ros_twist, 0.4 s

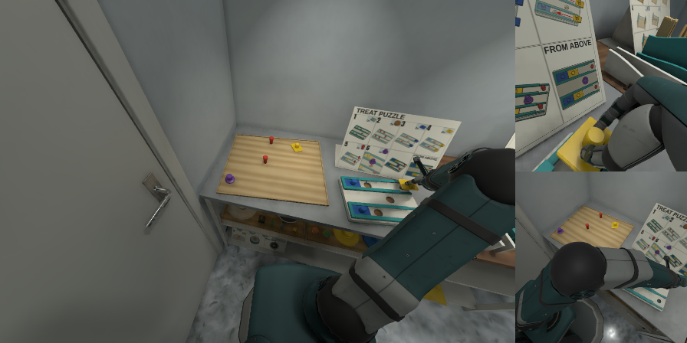R 554 -427 73, 44 12 -89, 26 -97 0, 10, tips 15 29 124, 15 65 125, 6 44 70. Base. Camera 17 183 678, 64 9 -76, 14 -99 0

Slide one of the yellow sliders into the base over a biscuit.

twist: {linear: {x: -0.001, y: -0.001, z: -0.001}, angular: {x: 0.00, y: 0.00, z: 0.00}}
gripper: {position: 0.000}
thumb: {thumb_x: 0.000, thumb_y: 0.000, thumb_z: 0.000}
index: {index_x: 0.000, index_y: 0.000, index_z: 0.000}
middle: {middle_x: 0.000, middle_y: 0.000, middle_z: 0.000}
cmd_vel: {linear: {x: 0.000, y: 0.000}, angular: {z: 0.000}}
